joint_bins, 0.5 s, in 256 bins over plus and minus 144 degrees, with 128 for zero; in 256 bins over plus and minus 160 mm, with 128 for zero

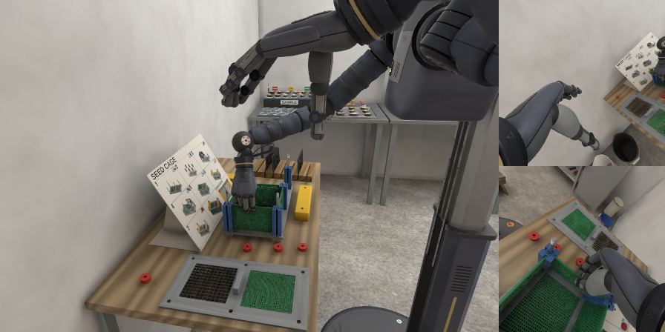R joints 42 5 -55 54 63 -71 -65, 508 5 113, -4 -18 -98, -14 97 -17, 0, tips 17 41 124, 21 55 123, 4 53 120, -10 40 66, -22 39 60. L joints -60 60 89 122 104 -66 -14, 360 470 551, 29 -9 -95, -91 27 -30, 96, tips 15 12 123, 21 -106 124, 4 -106 125, -13 -107 122, -28 -104 102. Torso joints 908. Base. Camera 305 863 647, 22 -89 -40, -97 -22 -3

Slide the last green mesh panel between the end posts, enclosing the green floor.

128 128 128 128 128 128 128 0 127 122 130 128 131 129 127 130 129 128 128 128 128 128 128 128 128 128 128 128 128 128 255 128 128 128 128 128 128 128 128 128 128 128 128 128 128 128 128 128 128 128
